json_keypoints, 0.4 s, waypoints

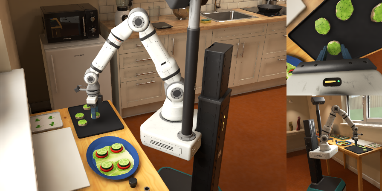R 425 224 51, 0 -1 -100, 43 -90 1, 44. Base. Camera -535 1289 870, 47 -76 -45, -85 -52 -1
{"arm": {"points": [425.6, 224.9, 171.1, 411.4, 252.5, 50.9, 439.0, 194.9, 51.4]}, "base": [0.0, 0.0, 0.000]}

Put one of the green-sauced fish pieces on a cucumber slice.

{"arm": {"points": [420.9, 228.3, 176.9, 406.9, 255.2, 56.7, 433.8, 198.8, 57.2]}, "base": [-0.1, 0.0, 0.000]}
